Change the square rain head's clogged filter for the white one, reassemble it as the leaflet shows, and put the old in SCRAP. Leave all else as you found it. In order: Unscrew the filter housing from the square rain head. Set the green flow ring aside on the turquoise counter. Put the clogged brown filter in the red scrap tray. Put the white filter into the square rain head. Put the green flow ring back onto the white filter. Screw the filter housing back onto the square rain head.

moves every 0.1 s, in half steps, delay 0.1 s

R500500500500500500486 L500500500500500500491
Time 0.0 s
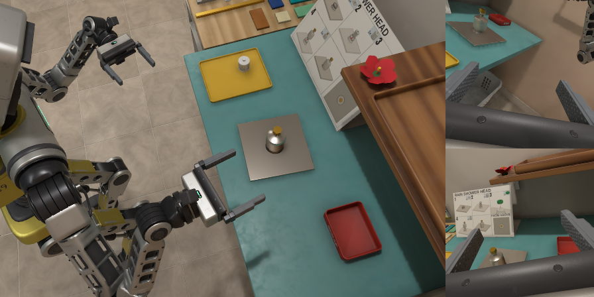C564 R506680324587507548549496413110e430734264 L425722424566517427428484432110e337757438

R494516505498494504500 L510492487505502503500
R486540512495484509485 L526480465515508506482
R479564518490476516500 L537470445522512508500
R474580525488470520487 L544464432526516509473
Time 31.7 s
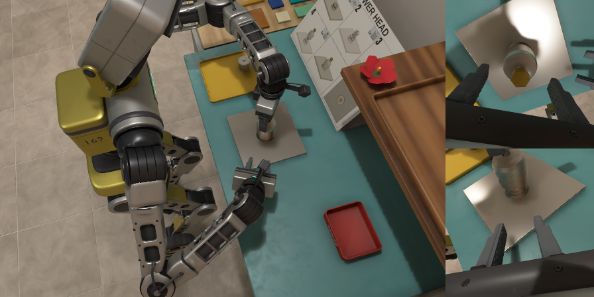C564 R515746359519556581597500477039e449739277 L522730388500600499463499407083e490687451

hold
hold
L499514498
L495530497
L496546498
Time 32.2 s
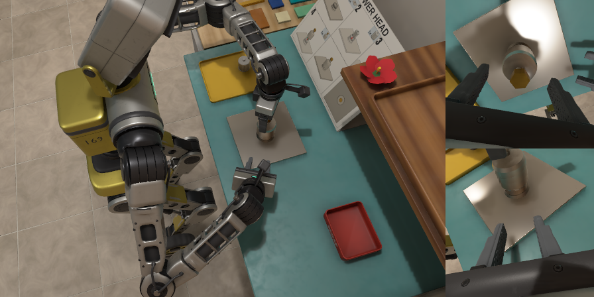C564 R515746359519556581597500477039e449739277 L522732387500600499463499407083e490688452

L500556500
L500556500
L500552500
L500536500
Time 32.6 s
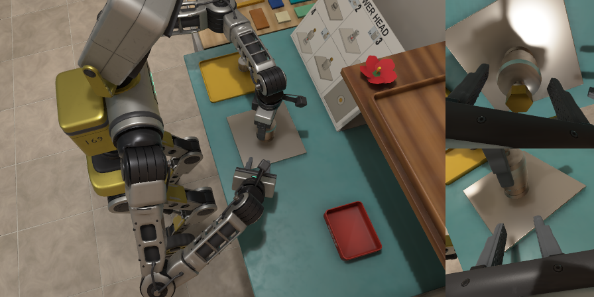C564 R515746359519556581597500477039e449739277 L521743387500600499464499407083e490693452

L500522500500500500460
L499510498500500500460
L500504500500500500460
L499502498498500501490
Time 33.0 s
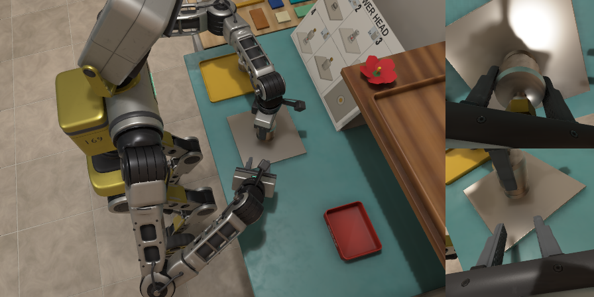C564 R515746359519556581597500478039e449739277 L522748387500600499464499407058e490696452

L499502496498500501490
L507502486500500500490
L515502474
L523502459
L527502454
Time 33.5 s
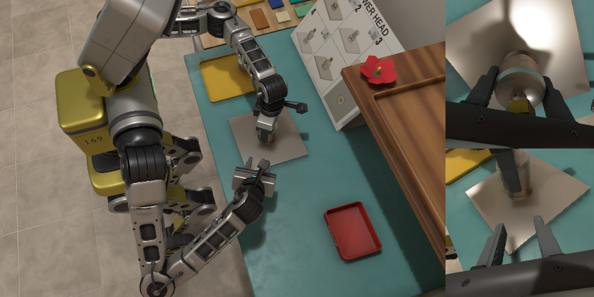C564 R515745359519556581597500478039e449739277 L523748385500600500464500407058e490696450

L523502459
L517502470498494501500
L510502484497452500500
L505502491497406500500
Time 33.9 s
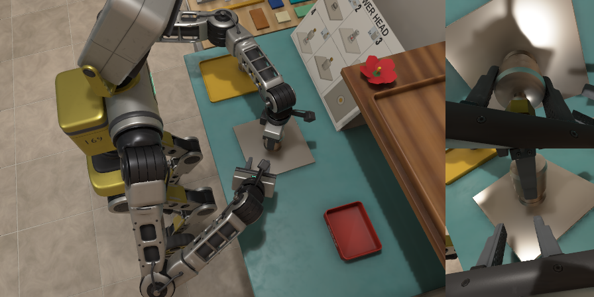C564 R515745359519556581597500477039e449739277 L527748378500600500469500405058e491695441

L505502493499384498500
L503502495499380498500
L503502495499378498500
L503502495499378498500
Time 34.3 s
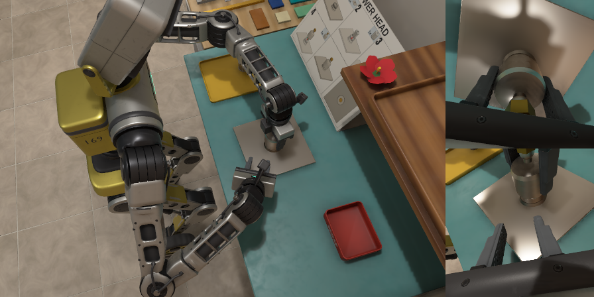C564 R515745359519556581597500478039e449739277 L527748378500600500550500414058e491696440

L505496493499378498500
L505492493499388498500e499508496
L503492495499428498500
hold
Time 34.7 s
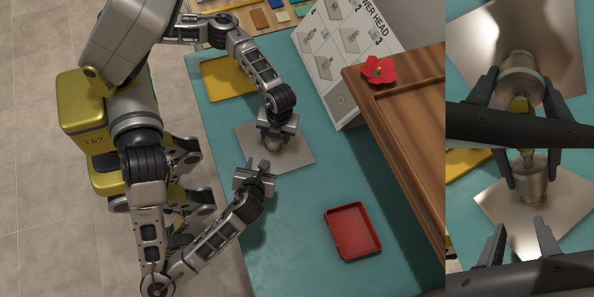C564 R515746359519556581597500477039e449739277 L528747378500600500598500478058e491697440

hold
hold
L500476500
L500452503499500498500
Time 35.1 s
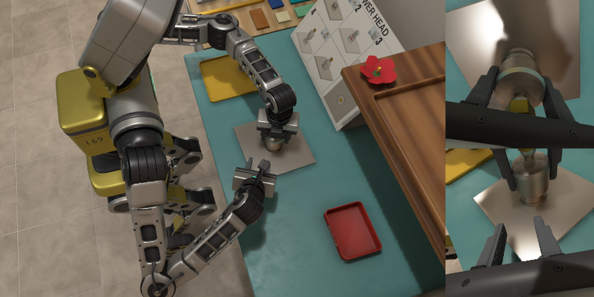C564 R515746359519556581597500477039e449739276 L528746378501600500599499483058e491697440

L490436513495502491500
R501496502500500500505 L480436530490506485500
R505474509 L465452555485508479500
R511452519498500501510 L451474575481510477500
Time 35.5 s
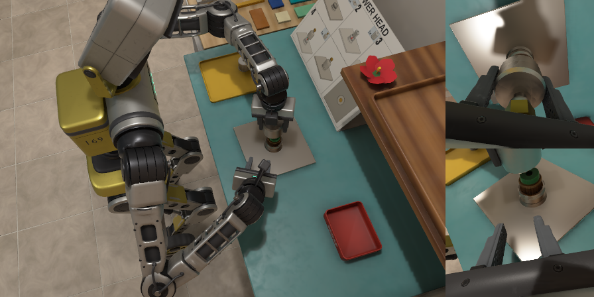C564 R515745359519556581597500477045e449739276 L525734382509599494598490481058e491692447

R528456542 L440484584476512478500
R541470562 L436486582474514478500
R545478566499502498500 L436482580469516479500
R540478563 L436476577464520478500
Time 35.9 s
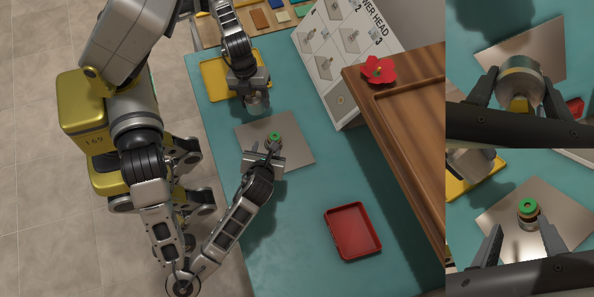C564 R522737369518557580597500478049e465736277 L512730399525593475592469476058e481697476

R531494555 L435470575462522480500
R522510544500500500503 L434466574460520484500
R511512525 L437462571460518487500
L441460570463516490500
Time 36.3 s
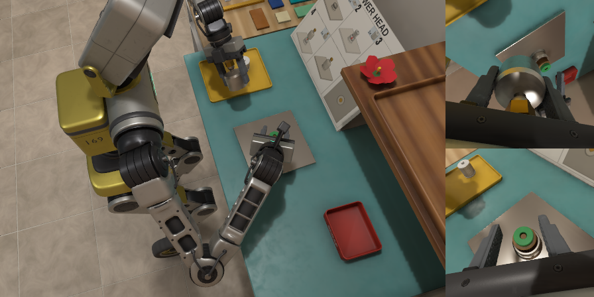C564 R528736380519557580597500477052e478738285 L499723415532578446583449475058e454704503

L449462564466512494500
L457466557471510496500
L466472547476508496500
L474476537480506498500
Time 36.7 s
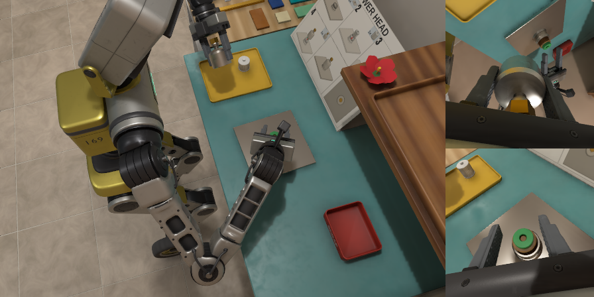C564 R528736380519557580597500477052e478739286 L488715429530562427578440481058e421701513

L485486520
hold
hold
hold
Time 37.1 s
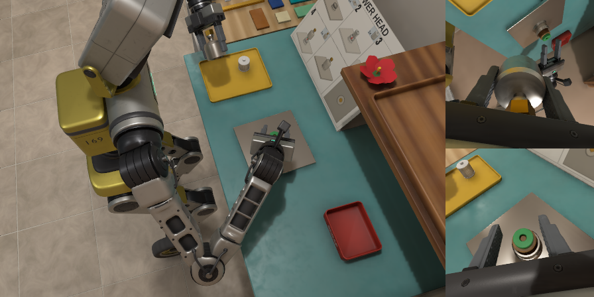C564 R528736380519557580597500477052e478739286 L485713432529557423577439484058e411696514

L501500502
R500508500
R500524500
R500530500
R500526500
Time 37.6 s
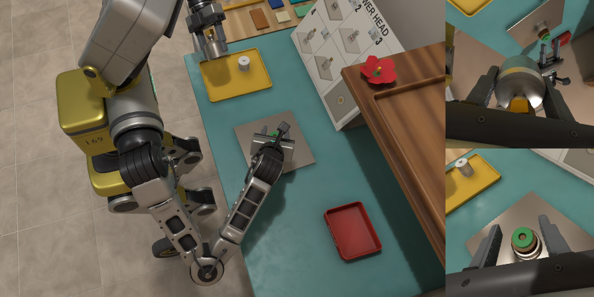C564 R528739380519557580597500477052e477739286 L486713432529557423578439484058e411696514

R499516498
hold
R500500500
hold
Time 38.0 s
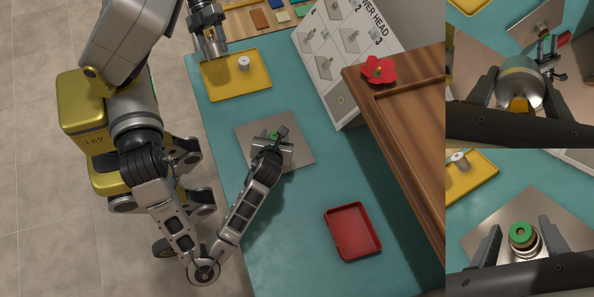C564 R528742380519557580597500477052e475740286 L485713432529557423578439484058e411696514

R500500500500502500460
R500500500500502500460
R500500500500500500460
R500500500500500500490
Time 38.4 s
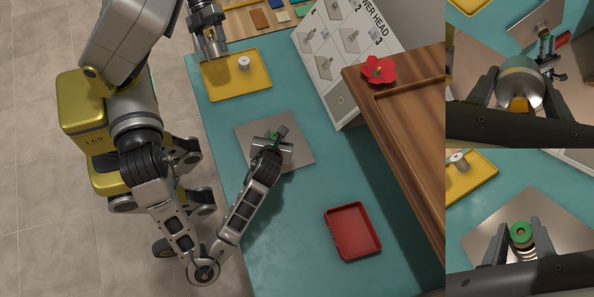C564 R528742380520557580597500476031e475740286 L485713432529557423578439484058e411696514

R499490498500500500490e502502506
R499474496500500500490
R498470478
R494484453
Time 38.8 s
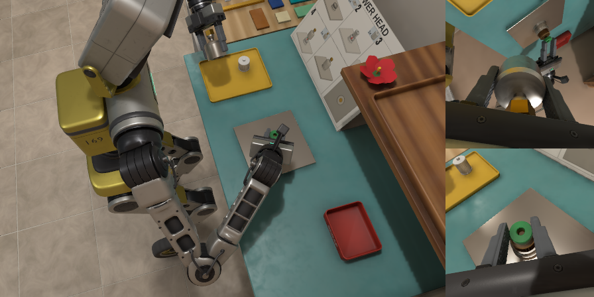C564 R528739379520557580597500476031e476740286 L486713432529557423578439484058e411696514

R486508436
R479534437500502500500
R478548446
R486550455500502500500
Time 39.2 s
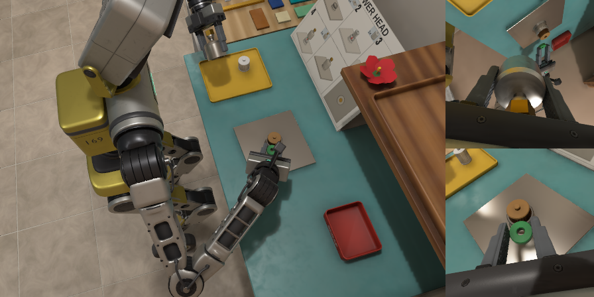C564 R524742367520557579597500475031e466736278 L486713432529557423578439484058e411696514

R495546465
R499542480
R499532490
R499522496
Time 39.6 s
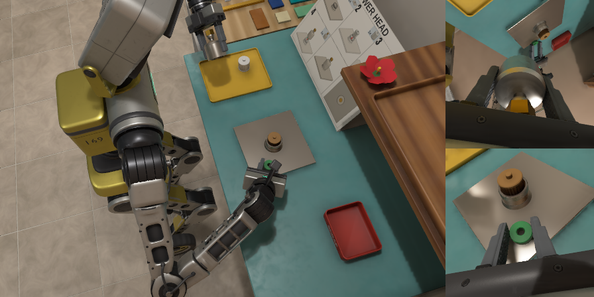C564 R523752360521557579597500475031e455736275 L486713432529557423578439484058e411696514

R502512499498500501517
R500504500
hold
hold
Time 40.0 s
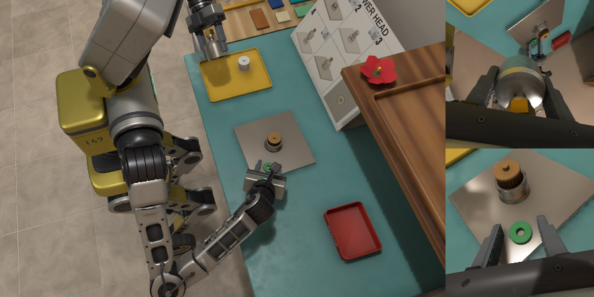C564 R523754360521558579597500475048e455737275 L486713432529557423578439484058e411696514

R501484502500500500506
R501456502
R504442517500500500506e534492500
R510446544
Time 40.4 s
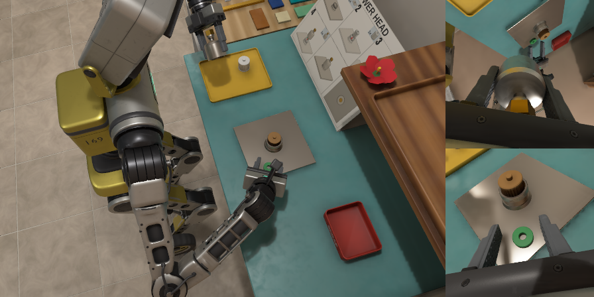C564 R523748360521558579597500475060e456736275 L486713432529557423578439484058e411696514

R516458565
R518468571
R515482568
R512500558
